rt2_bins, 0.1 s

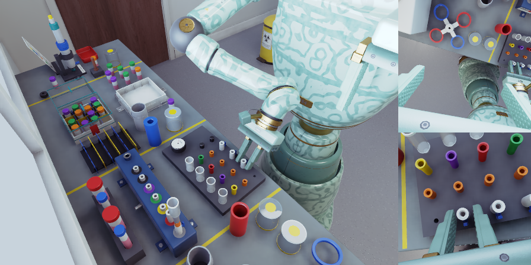R 391 1 36, 54 -1 -84, -1 -100 0, 25. L 444 258 410, 0 0 -100, 0 -100 0, 110. Base. Camera 768 296 657, -41 -55 -73, -77 64 -4

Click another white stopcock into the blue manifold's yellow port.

0 128 128 128 128 128 128 255 128 128 128 128 128 128 0 128 128 128
